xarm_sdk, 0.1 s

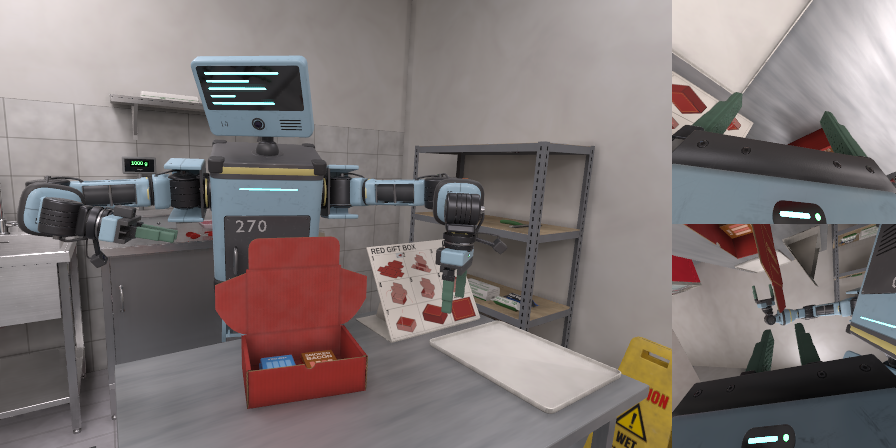R 415 -232 313, 0 98 -20, -100 -1 -4, 31. L 549 388 181, -1 -1 -100, 72 -70 0, 110. Base. Camera 1296 -81 480, -96 24 -16, 24 97 3
right.set_servo_cartesian([415.3, -232.2, 312.9, -170.1, 78.2, -79.7])
right.set_gripper_position(237)
left.set_servo_cartesian([548.7, 387.6, 180.9, -179.9, 0.5, 45.7])
left.set_gripper_position(850)
base.move(0.0, 0.0, 0.0)

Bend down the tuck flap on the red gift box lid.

right.set_servo_cartesian([415.3, -232.0, 313.2, -170.0, 78.2, -79.7])
left.set_servo_cartesian([548.5, 387.6, 180.9, -179.9, 0.5, 45.7])
base.move(6.1, -5.3, 1.9)
